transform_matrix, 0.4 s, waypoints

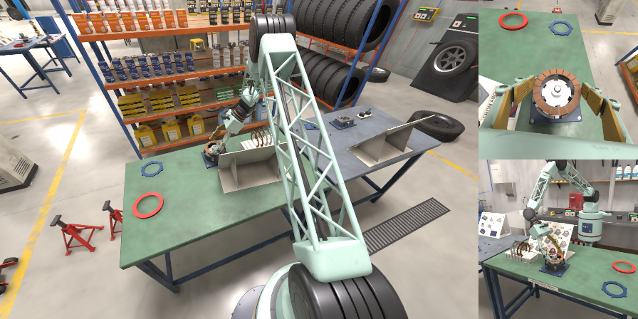R 931 -3 969, 10 64 -76, 99 -16 0, 125. Base. Camera 56 179 1712, 66 -27 -71, -38 -93 0
matrix: 0.123 0.987 0.101 0.931 0.754 -0.159 0.637 -0.003 0.645 -0.002 -0.764 0.969; gripper: 0.125
base: 0.000 0.000 0.000

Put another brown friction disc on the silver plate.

matrix: 0.120 0.987 0.104 0.930 0.751 -0.159 0.641 -0.003 0.650 0.001 -0.760 0.963; gripper: 0.119
